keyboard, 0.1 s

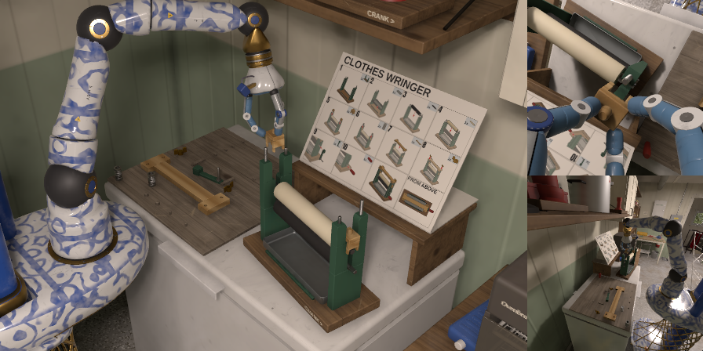R 11 785 1352, 17 95 -27, -51 32 80, 31, tips 0 -24 146, 20 11 147, -20 11 147. Base. Camera 1121, -1 56 83, 100 1 0

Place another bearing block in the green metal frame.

> f2 x15
